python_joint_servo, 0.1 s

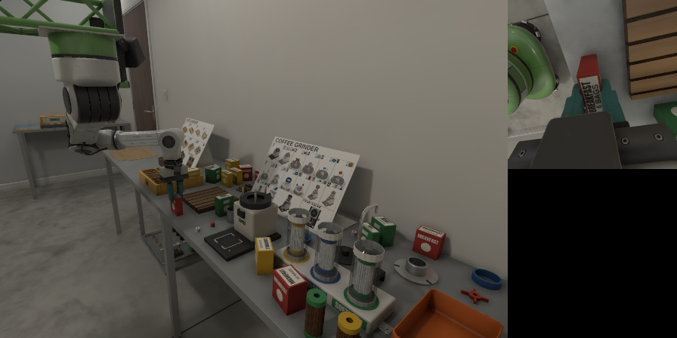R joints -97 67 106 131 -62 -94 -124, 571 121 68, 0 0 -100, 100 -3 0, 25. Torso joints 442. Base. Camera 228 -823 483, 58 76 -30, 80 -60 1
arm.servo_j([-1.699, 1.164, 1.848, 2.284, -1.087, -1.642, -2.166])
arm.gripper.move(0.025)
torso.move(0.442)
base.move(0.000, 0.000, 0.000)

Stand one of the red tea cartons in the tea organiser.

arm.servo_j([-1.691, 1.177, 1.811, 2.302, -1.122, -1.666, -2.178])
arm.gripper.move(0.023)
